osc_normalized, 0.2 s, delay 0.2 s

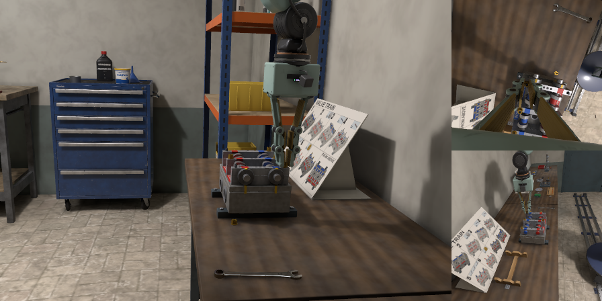R 133 -833 167, 0 0 -100, -10 99 0, 12. Base. Camera -879 -543 427, 96 -13 -23, -12 -99 3

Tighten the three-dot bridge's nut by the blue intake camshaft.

[0.001, -0.001, -0.002, 0.000, 0.000, -0.495, 1.00, 0.000, 0.000, 0.000]
